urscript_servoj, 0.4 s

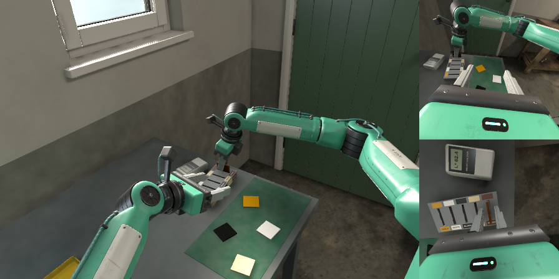R joints 79 65 -71 83 80 -84 19, 668 -517 54, 25 0 -97, -3 -100 0, 24. L joints 92 11 -84 84 138 -41 129, 545 -230 223, -23 -90 -36, -97 25 0, 72. Torso joints 422. Camera 258 248 685, 44 -73 -52, -87 -48 -5
servoj([1.3775, 1.1318, -1.2453, 1.4540, 1.3886, -1.4645, 0.3311]) # right
rq_move(200) # right
servoj([1.6118, 0.1919, -1.4678, 1.4738, 2.4152, -0.7120, 2.2475]) # left
rq_move(88) # left
set_torso([0.422])

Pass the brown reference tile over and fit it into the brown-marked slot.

servoj([1.4896, 1.1355, -1.2802, 1.4600, 1.4212, -1.5388, 0.3345]) # right
rq_move(158) # right
servoj([1.6174, 0.1922, -1.4658, 1.4737, 2.4169, -0.7139, 2.2517]) # left
set_torso([0.418])
